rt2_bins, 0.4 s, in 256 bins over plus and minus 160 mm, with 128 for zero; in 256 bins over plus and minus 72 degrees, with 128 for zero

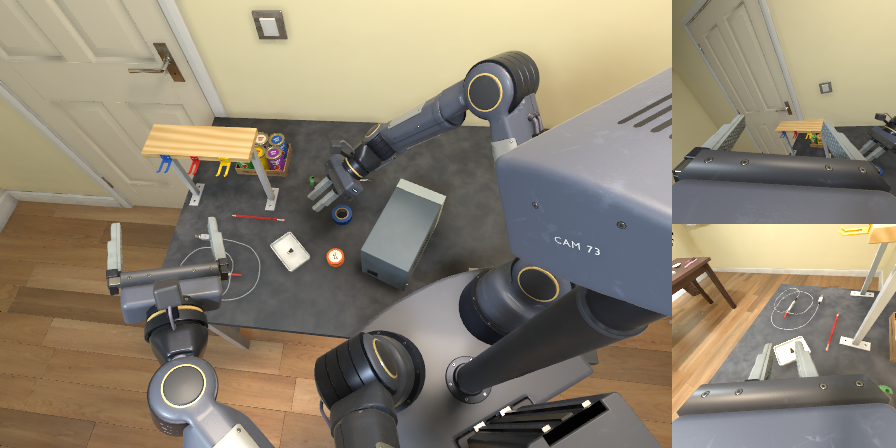R 489 97 212, 2 85 -53, 99 -10 -12, 30. L 317 353 585, 99 -13 -7, -15 -90 -41, 110. Base. Camera -20 217 1036, 45 -15 -88, -44 -89 -8

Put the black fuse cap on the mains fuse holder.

0 133 165 65 116 123 143 185 128 128 128 128 128 128 0 128 128 128
